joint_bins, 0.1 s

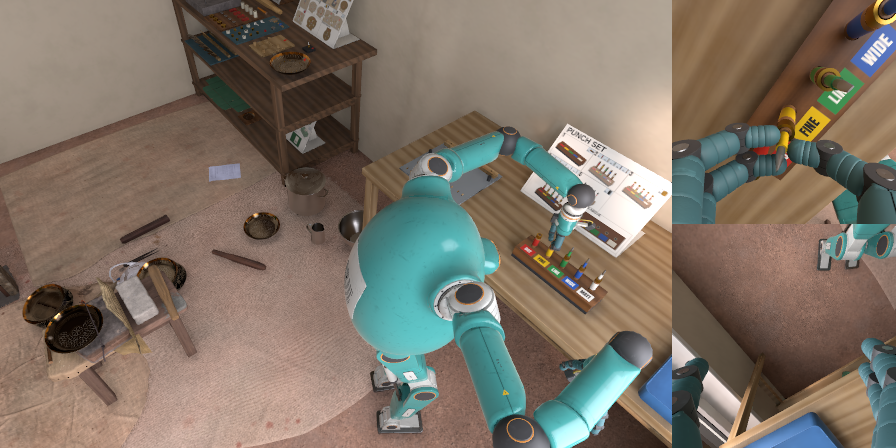R joints 121 120 -97 131 -71 93 124, 277 -403 239, 0 0 -100, 0 100 0, 126, tips 0 -75 146, 12 74 147, -12 74 147. L joints 88 52 -68 102 -95 93 -46, 467 138 122, 4 6 -100, -41 -91 -7, 2, tips 0 11 130, 12 -11 131, -12 -5 129. Torso joints 472. Base. Camera -325 -768 1306, 5 66 -75, 100 -8 0

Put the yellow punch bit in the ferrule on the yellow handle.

128 128 128 128 128 128 128 255 128 128 128 128 128 128 128 128 128 128 128 128 128 128 128 128 26 128 129 128 128 128 128 128 126 128 128 128 128 128
